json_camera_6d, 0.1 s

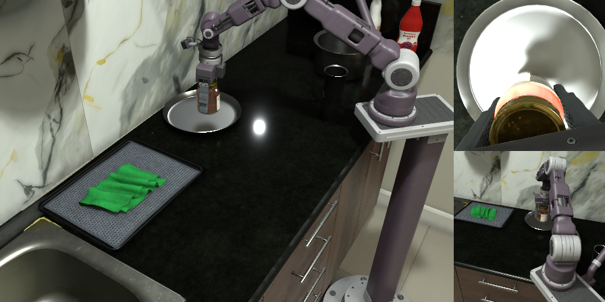R -59 -149 1534, -7 78 62, 27 -59 76, 68. Camera 883, 0 -79 -61
{"arm": {"position": [-0.059, -0.149, 1.534], "rotation": [-0.961, -0.221, 0.168, 0.269, -0.586, 0.764], "gripper": 0.068}}

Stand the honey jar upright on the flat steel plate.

{"arm": {"position": [-0.077, -0.141, 1.561], "rotation": [-0.944, -0.264, 0.197, 0.319, -0.581, 0.749], "gripper": 0.058}}
